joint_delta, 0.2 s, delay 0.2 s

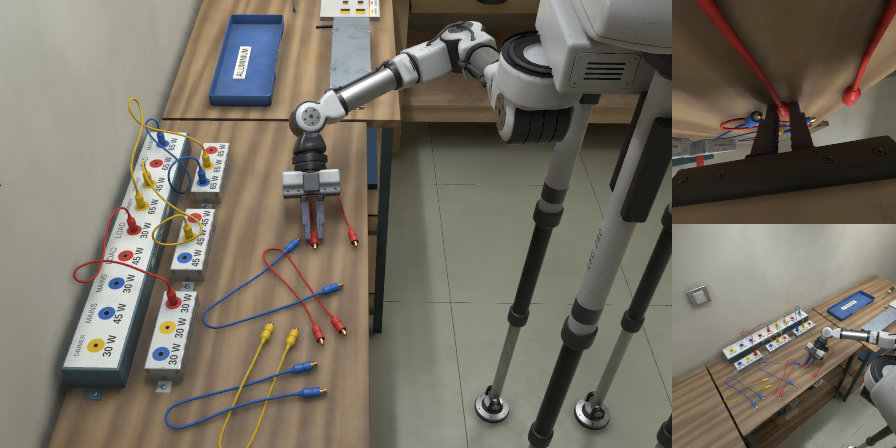R joints 84 78 -106 114 119 -64 102, 604 -19 836, -8 73 -68, -99 -11 1, 14. Torso joints 662. Base. Camera 516 976 1804, 3 -73 -69, -100 -4 -1

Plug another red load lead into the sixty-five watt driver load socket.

R515528538512519476498486 B500500500
